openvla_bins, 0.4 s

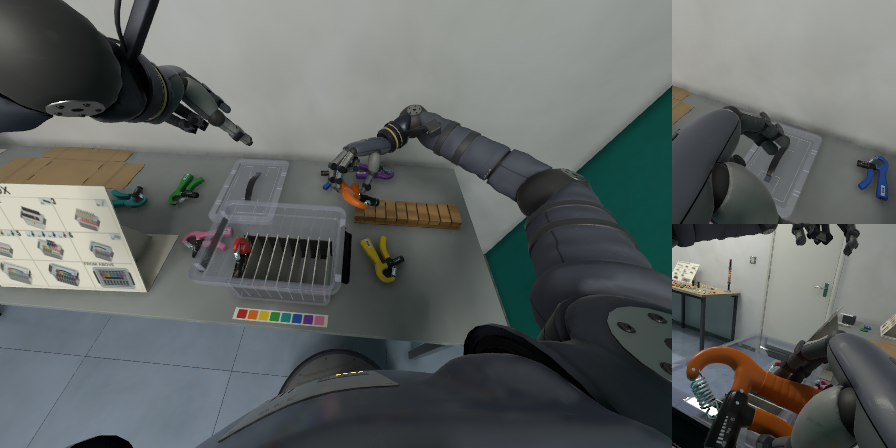R 32 -84 521, -34 91 23, -87 -21 -44, 50, tips 15 14 124, 23 78 126, 6 80 125, -10 42 56, -22 42 51. L -170 -164 365, 41 16 90, 62 67 -40, 75, tips 15 -2 124, 24 -92 125, 6 -92 126, -10 -40 66, -22 -39 59. Base. Camera 621, 0 -59 -81

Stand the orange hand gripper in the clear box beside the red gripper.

77 103 118 94 152 167 94 128 128 128 128 128 128 128 128 128 128 128 128 128 128 128 128 128 128 128 128 128 199 128 128 128 128 128 128 128 128 128 128 128 128 128 128 128 128 128 128
